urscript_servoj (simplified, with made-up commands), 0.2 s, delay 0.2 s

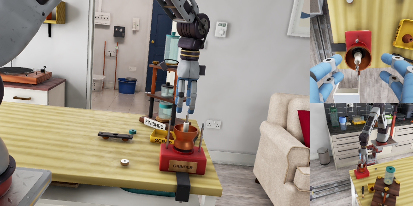R joints 46 35 91 0 54 -46, 653 -436 216, 1 -1 -100, 100 1 1, 70, tips 19 -42 147, 18 44 147, -18 43 146, -18 -44 147. Torso joints 507. Base. Camera -230 -342 454, 96 0 -26, 3 -100 10
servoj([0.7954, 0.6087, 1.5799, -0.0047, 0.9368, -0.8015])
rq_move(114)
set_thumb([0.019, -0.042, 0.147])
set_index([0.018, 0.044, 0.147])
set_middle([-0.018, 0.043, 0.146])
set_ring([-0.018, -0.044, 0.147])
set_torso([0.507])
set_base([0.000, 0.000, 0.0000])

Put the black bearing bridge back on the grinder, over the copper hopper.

servoj([0.6879, 0.5746, 1.6036, -0.0058, 0.9514, -0.6933])
rq_move(173)
set_thumb([0.019, -0.028, 0.147])
set_index([0.018, 0.026, 0.147])
set_middle([-0.018, 0.026, 0.147])
set_ring([-0.018, -0.026, 0.147])
set_base([0.000, 0.000, 0.0001])
